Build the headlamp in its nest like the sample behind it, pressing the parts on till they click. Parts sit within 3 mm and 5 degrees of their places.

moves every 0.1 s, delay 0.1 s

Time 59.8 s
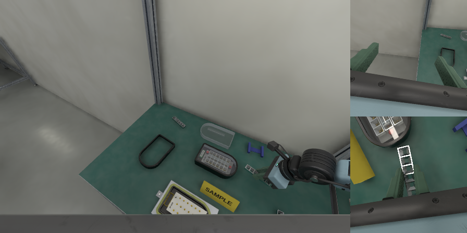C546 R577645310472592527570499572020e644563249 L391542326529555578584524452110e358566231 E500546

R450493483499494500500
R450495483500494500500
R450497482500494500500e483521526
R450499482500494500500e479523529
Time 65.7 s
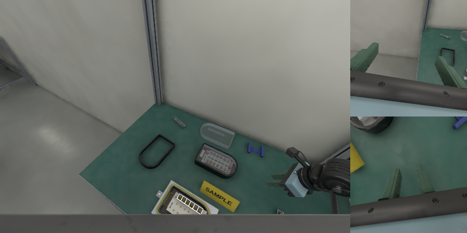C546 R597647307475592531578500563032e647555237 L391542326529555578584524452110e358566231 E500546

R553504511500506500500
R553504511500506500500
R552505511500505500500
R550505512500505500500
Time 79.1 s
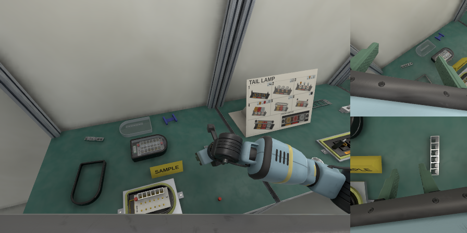C546 R533646333483591538592500540039e611594279 L391542326529555578584524452110e358566232 E500546

R522509526500509500500
R514508517500504500500
R507504509
hold
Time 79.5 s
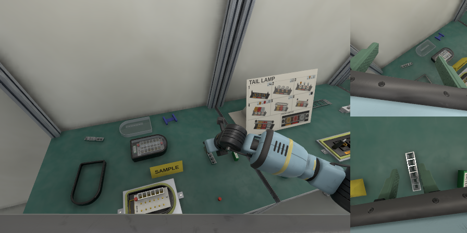C546 R544650345489591540596500527039e611594279 L391542326529555578584524452110e358566231 E500546

hold
hold
R501508496500501500500
R502515492
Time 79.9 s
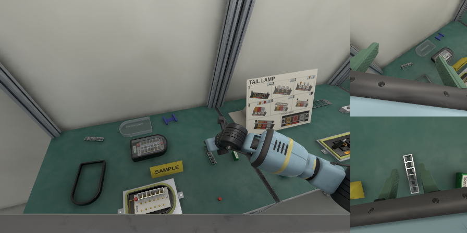C546 R544650346489591541596500527039e611594279 L391542326529555578584524452110e358566232 E500546

R502520494
R500520499501500500500
R499521500
R500518500
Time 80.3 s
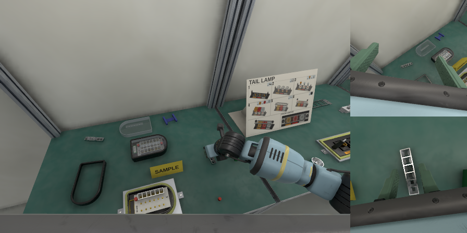C546 R544659344489591541597500526039e611597276 L391542326529555578584524452110e358566232 E500546

R500510499
hold
hold
R500500500
R500500500500500500461
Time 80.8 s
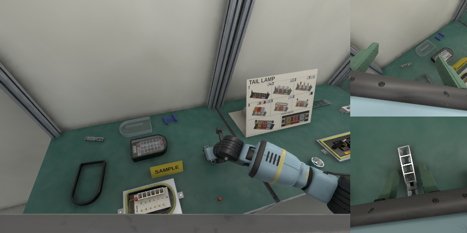C546 R544662343489590541597500526039e610599275 L391542326529555578584524452110e358566232 E500546

hold
hold
hold
R500498500
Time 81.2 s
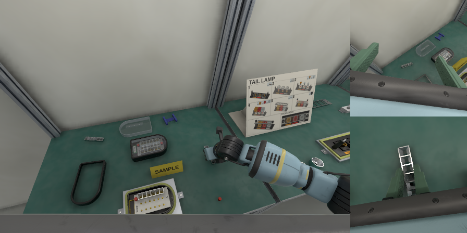C546 R544662343489590541597500526020e610599275 L391542326529555578584524452110e358566232 E500546

R500489500
R500478498e507490504
R499476487500496500500
R498480474500491500500
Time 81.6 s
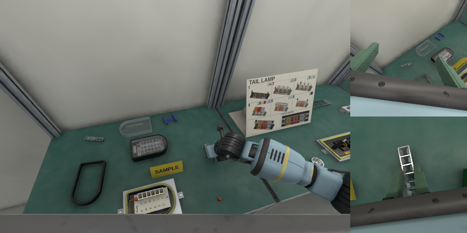C546 R544656342489590541596500527020e611596276 L391542326529555578584524452110e358566231 E500546

R489483463499483500500
R479485458499476500500
R471488458500472500500
R467491459500470500500
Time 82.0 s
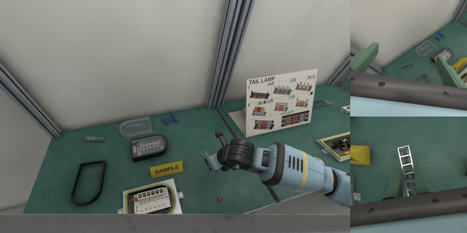C546 R536648324476591535582500558020e618592273 L391542326529555578584524452110e358566232 E500546

R464493461500469500500
R462495461500469500500e490499513
R461496462500469500500
R460497465499469500500
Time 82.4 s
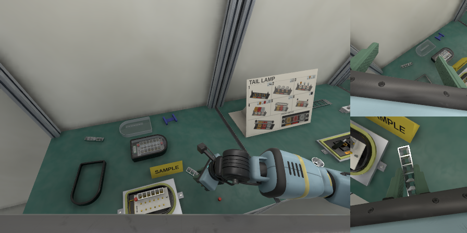C546 R520646307463591520546499589020e614592277 L391542326529555578584524452110e358566231 E500546

R459498466499470500500
R458500468500471500500
R457501470500472500500
R456502473500474500500
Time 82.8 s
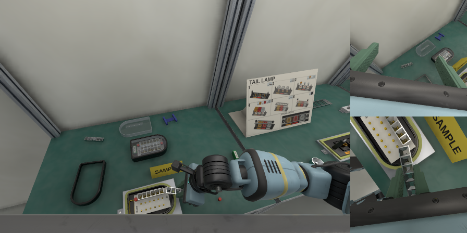C546 R504645294458591504509500600020e605594284 L391542326529555578584524452110e358566231 E500546

R457503478500477500500
R461503485500482500500
R469503492500489500500e467499512
R478503497500495500500e476499507
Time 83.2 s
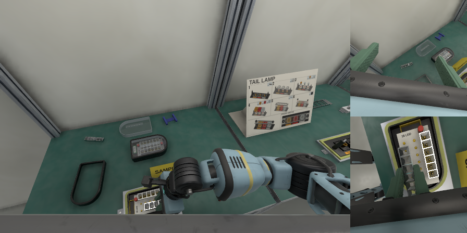C546 R486647286459591490477500597020e587596291 L391542326529555578584524452110e358566231 E500546

R489501500
R497500501
hold
hold
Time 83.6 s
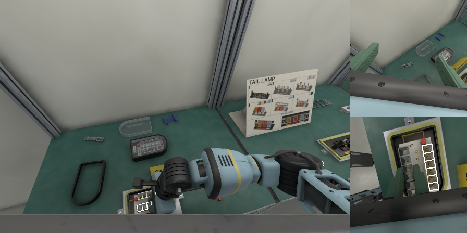C546 R482647286459591489475500597020e580596293 L391542326529555578584524452110e358566231 E500546

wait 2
R500504499499500500500
R500509498
R500511498
R500510500500501500500
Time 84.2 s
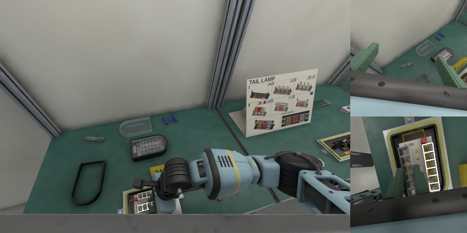C546 R482649285459591489475501597020e580597293 L391542326529555578584524452110e358566231 E500546

R500511500
R500513500
R500514500
R501516500
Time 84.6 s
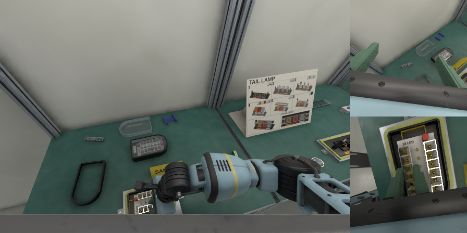C546 R481654285459590489476501597020e580599291 L391542326529555578584524452110e358566232 E500546

R501517500
R501515500
R501509500
R501502500
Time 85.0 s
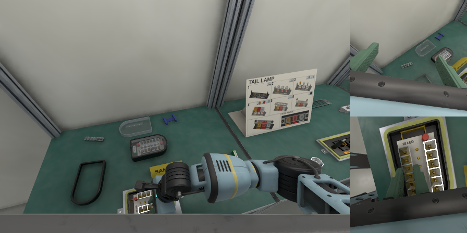C545 R481654286458590489476500597020e580599291 L391542326529555578584524452110e357567232 E500546

R501501500
hold
hold
hold
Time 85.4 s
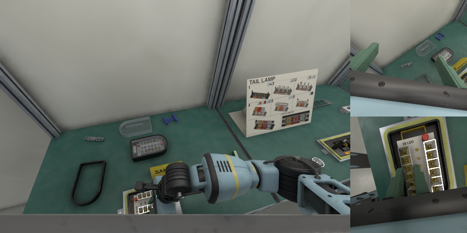C546 R481654285458590489476501597020e581599291 L391542326529555578584524452110e358566231 E500546

R501501500500500499510
R501501500500500499507
hold
hold
